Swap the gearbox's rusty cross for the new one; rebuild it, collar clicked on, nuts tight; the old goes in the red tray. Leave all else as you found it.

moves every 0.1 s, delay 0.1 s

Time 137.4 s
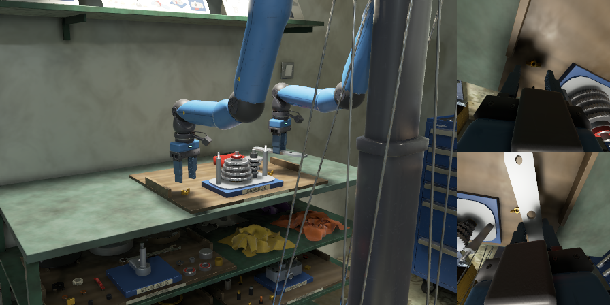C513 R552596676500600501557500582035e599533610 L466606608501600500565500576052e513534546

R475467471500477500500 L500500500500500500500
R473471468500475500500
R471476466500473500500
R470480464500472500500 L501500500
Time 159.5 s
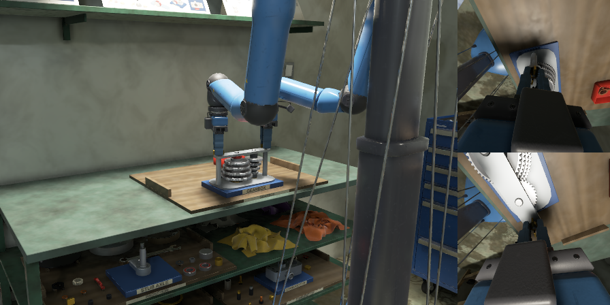C513 R536585646500600500476500597016e600535599 L493585617500600500487500599016e522536543

R500500500500550500500 L500500500500548500500
R500500500500551500500 L500500500500549500500
R500500500500552500500 L500500500500550500500
R500500500500552500500 L500500500501550500500
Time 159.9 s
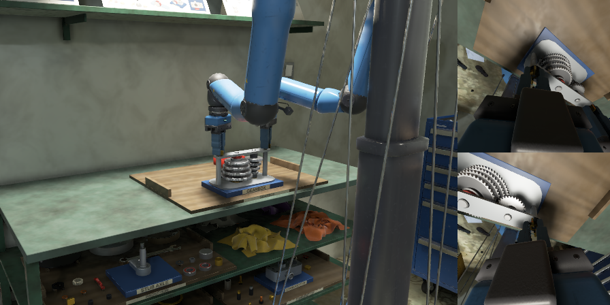C513 R536585646500600500550500587016e600535599 L493585617500600500557500582016e522536543

R500500500500552500500 L500500499501550500500
R500500500500552500500 L500500499500550500500
R501500500500552500500 L500500499500550500500
R501500500500552500500 L500500499500550500500
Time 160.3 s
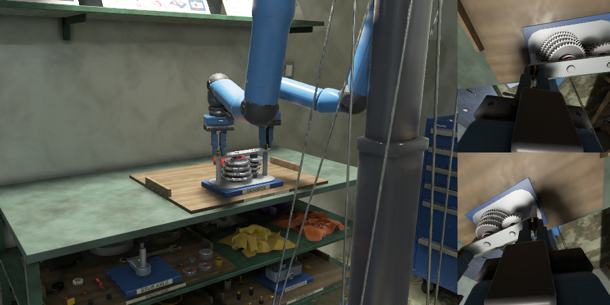C513 R536585646500600500594500534016e600535599 L493585617500600501596500528016e522536543

R501500500500552500500 L499500499500550500500
R501500500500551500500 L499500499500550500500
R501500500500552500500 L499500499500550500500
R500500500500552500500 L499500500500550501500
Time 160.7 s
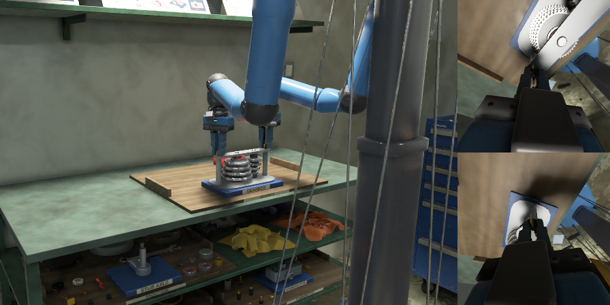C513 R536585646500600500585500448016e600535599 L493585617501600500583500445015e522536543

R500500500500552500500 L499500500500550501500
R500500500500551500500 L500500500500549500500
R500500500500543500500 L500500500500542500500
R500500500500532500500 L500500500500532500500
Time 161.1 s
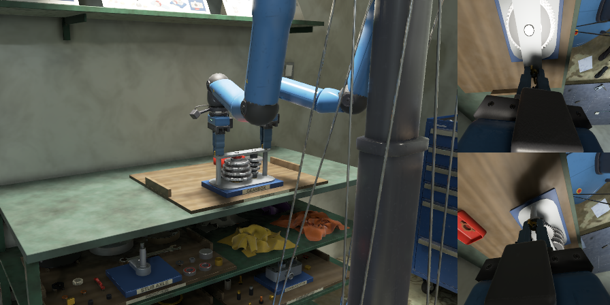C513 R536585646500600500526500404015e600535599 L493585617500600500526500403015e522536543

R500500500500519500500 L500500500500519500500
hold
hold
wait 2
R500500500500504500500
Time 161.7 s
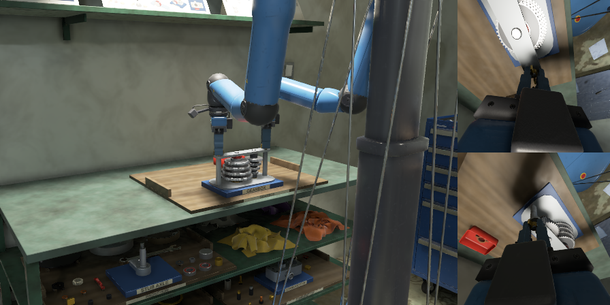C513 R536585646500600500507500400015e600535599 L493585617500600500507500400015e522536543

L500500501
hold
hold
R500500500500503500535 L500500501500503500535
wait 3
R500500500500503500500
L500500500500502500500
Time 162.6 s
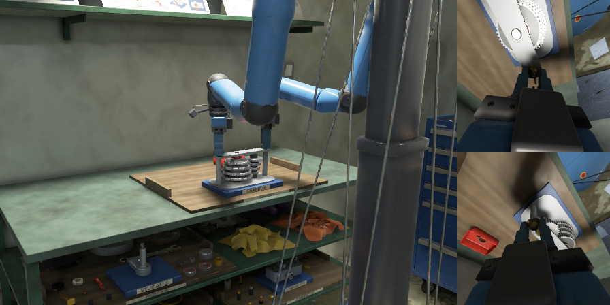C513 R536586646500600500505500400032e600535599 L493585617500600500505500400031e522536543

hold
hold
R501493500 L501494499
R501482500 L501483499
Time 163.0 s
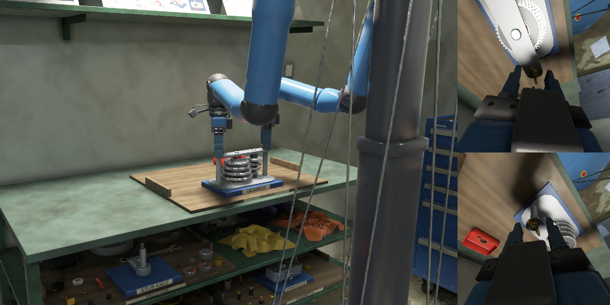C513 R536586646500600500504500400050e600535599 L493585617500600500504500400050e522536543

R503478502 L497477498
R507482505 L492480495
R514487510 L486487490
R522492515 L479493485
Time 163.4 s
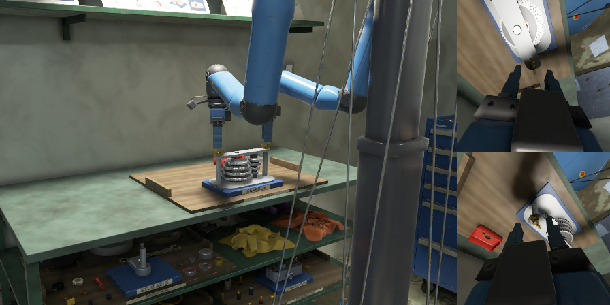C513 R537578647500600500504500400050e600535600 L492578616500600500503500400050e521536544

R520496513 L480496487
L491498493
R502500501
L500500500
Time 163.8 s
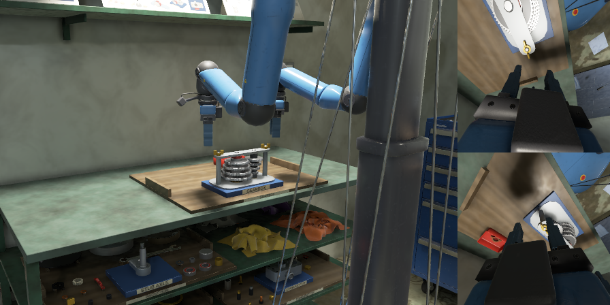C513 R544575652500600500504500400050e602536600 L485575611500600500504500400050e520536542

hold
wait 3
R501500500
hold
hold
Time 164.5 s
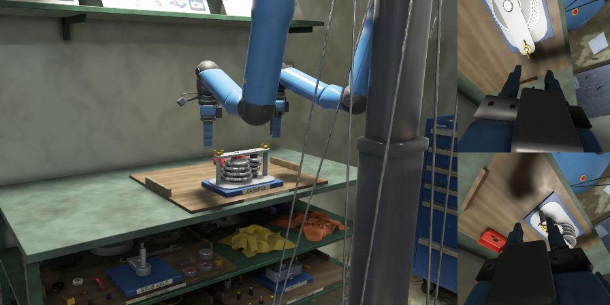C513 R545576652500600500504500400050e602536600 L485575611500600500504500400050e520536542

R500499500
hold
hold
hold
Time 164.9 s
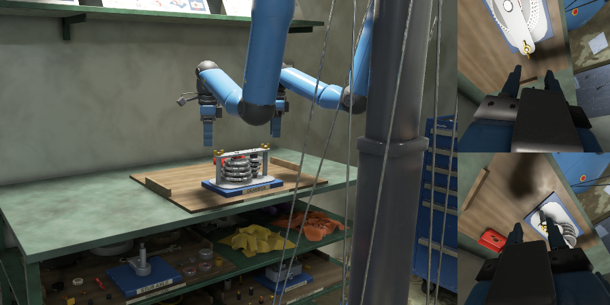C513 R545575652500600500504500400050e602536600 L485575611500600500504500400050e520536542

hold
hold
hold
hold
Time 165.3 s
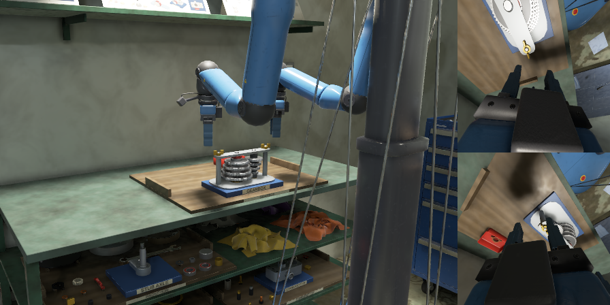C513 R545575652500600500504500400050e602536600 L485575611500600500504500400050e520536542

done
